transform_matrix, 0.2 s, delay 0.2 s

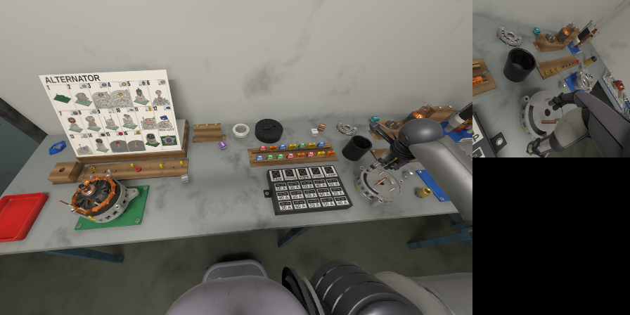R 380 -510 137, -4 21 -98, 20 -96 -22, 68, tips 12 -1 105, 20 80 106, 6 80 105, -8 34 56. Base. Head -6 54. Camera 122 -10 618, 58 -6 -81, -10 -100 0
matrix: 0.978 0.204 -0.038 0.380 0.207 -0.955 0.212 -0.510 0.007 -0.215 -0.977 0.137; gripper: 0.068; thumb: 0.012 -0.001 0.105; index: 0.020 0.080 0.106; middle: 0.006 0.080 0.105; ring: -0.008 0.034 0.056
base: 0.000 0.000 0.000
head: -0.098 0.949

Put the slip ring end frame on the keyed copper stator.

matrix: 1.000 -0.010 0.005 0.362 -0.011 -0.980 0.200 -0.615 0.003 -0.200 -0.980 0.109; ring: -0.008 0.034 0.055
